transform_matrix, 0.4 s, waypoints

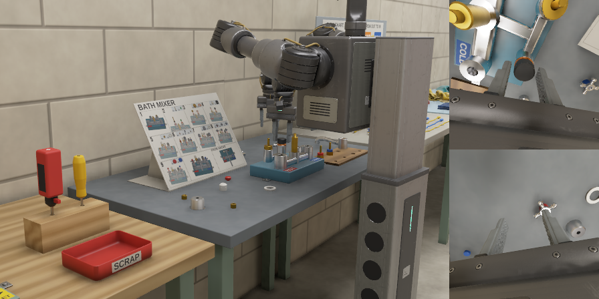R 599 -273 923, 0 -1 -100, -78 -63 0, 56. L 347 -37 930, 0 1 -100, 96 27 0, 41. Base. Camera -792 1430 1304, 68 -70 -22, -71 -70 1
right matrix: 0.626 -0.780 0.002 0.599 -0.780 -0.626 -0.005 -0.273 0.006 0.001 -1.000 0.923; gripper: 0.056
left matrix: -0.275 0.961 0.001 0.347 0.961 0.275 0.006 -0.037 0.005 0.003 -1.000 0.930; gripper: 0.041
base: 0.000 0.000 0.000

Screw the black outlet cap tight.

right matrix: 0.626 -0.780 0.002 0.599 -0.780 -0.626 -0.006 -0.273 0.006 0.002 -1.000 0.923
left matrix: -0.443 0.897 -0.005 0.347 0.897 0.443 0.000 -0.037 0.002 -0.005 -1.000 0.930
